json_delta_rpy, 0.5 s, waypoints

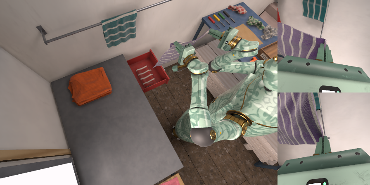R 470 -66 1393, 98 -7 -17, 17 -2 99, 3. L 564 141 1390, 90 -40 -18, 16 -7 98, 3. Base. Camera 364 668 1996, 24 -28 -93, -74 -68 1

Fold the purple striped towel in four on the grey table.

{"right": {"position": {"x": 0.3, "y": -0.1, "z": -0.1}, "rotation": {"roll": 0.0, "pitch": 0.1, "yaw": 0.0}, "grip": 0.00}, "left": {"position": {"x": 0.2, "y": -0.1, "z": -0.1}, "rotation": {"roll": 0.0, "pitch": 0.1, "yaw": 0.0}, "grip": 0.01}, "base": {"forward": 0.1, "left": -0.1, "turn_left": 0.0}}
